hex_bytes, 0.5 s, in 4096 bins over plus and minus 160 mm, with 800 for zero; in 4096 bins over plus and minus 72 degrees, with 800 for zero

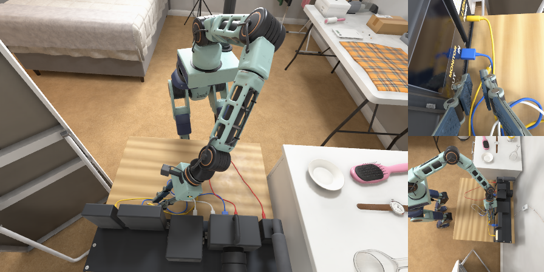R -116 668 223, -61 78 -17, -28 0 96, 18. Camera 735, 4 79 61, 100 -6 0

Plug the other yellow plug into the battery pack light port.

6EA7BA96380A8017F3E50
